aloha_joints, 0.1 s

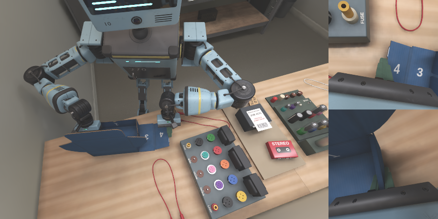R joints 101 60 -83 124 58 -75 58, 504 -251 25, 44 6 -90, 14 -99 1, 9. L joints 115 38 -98 129 59 -89 100, 449 143 31, 40 6 -91, 13 -99 -1, 0. Torso joints 399. Base. Camera 744 155 795, -50 -6 -86, -6 100 -3
[2.007, 0.670, -1.703, 2.258, 1.033, -1.549, 1.754, 0.00, 1.771, 1.047, -1.443, 2.164, 1.005, -1.308, 1.019, 0.08, 0.399, 0.000, 0.000, 0.000]

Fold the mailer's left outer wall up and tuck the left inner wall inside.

[2.054, 0.631, -1.661, 2.244, 1.106, -1.578, 1.754, 0.01, 1.755, 1.055, -1.449, 2.173, 0.965, -1.283, 1.035, 0.00, 0.399, 0.000, 0.000, 0.000]
